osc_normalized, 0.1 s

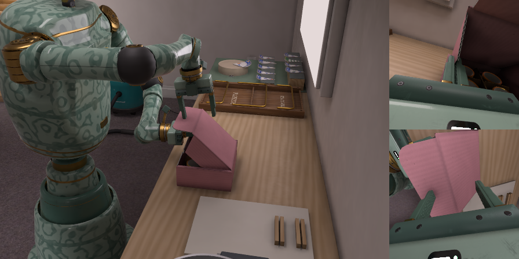R 485 -13 217, 17 0 -98, 98 1 17, 84. L 488 78 103, 100 6 7, 6 -100 5, 2. Base. Camera 672 -1102 726, -16 88 -46, 98 18 0

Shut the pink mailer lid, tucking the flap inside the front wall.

[-0.006, -0.004, -0.049, 0.000, 0.000, 0.000, -0.55, 0.000, 0.000, 0.000, 0.000, 0.000, 0.000, 1.00, 0.000, 0.000, 0.000]
